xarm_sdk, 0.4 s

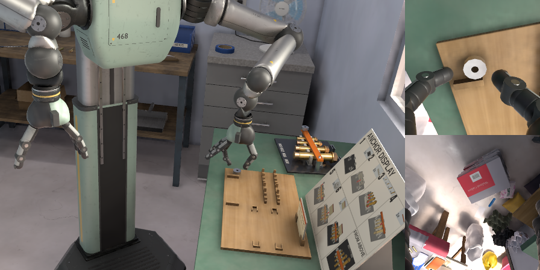R 381 -359 248, 0 0 -100, 0 100 0, 126, tips 0 -75 145, 23 74 147, 0 74 147, -23 74 147. L 354 265 51, 0 1 -100, 81 58 0, 39, tips 0 29 145, 23 -102 129, 0 -28 146, -23 -101 131. Camera 1330 -633 788, -72 54 -44, 57 82 8
right.set_servo_cartesian([380.8, -358.9, 248.3, 179.9, -0.1, 180.0])
right.set_gripper_position(850)
right.move_thumb(0.0, -75.3, 145.1)
right.move_index(23.0, 73.6, 146.7)
right.move_middle(0.0, 73.6, 146.7)
right.move_ring(-23.0, 73.6, 146.7)
left.set_servo_cartesian([353.5, 265.0, 50.8, 179.8, -0.5, 125.6])
left.set_gripper_position(265)
left.move_thumb(0.0, 29.4, 144.9)
left.move_index(23.0, -102.3, 128.9)
left.move_middle(0.0, -27.7, 146.3)
left.move_ring(-23.0, -100.7, 131.0)

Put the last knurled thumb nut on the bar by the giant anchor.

right.set_servo_cartesian([381.1, -359.0, 248.2, 180.0, -0.1, 180.0])
left.set_servo_cartesian([358.9, 264.1, 31.9, 179.9, 0.0, 126.1])
left.set_gripper_position(267)
left.move_thumb(0.0, 30.2, 144.8)
left.move_index(23.0, -102.4, 128.8)
left.move_middle(0.0, -27.6, 146.3)
left.move_ring(-23.0, -102.4, 129.3)
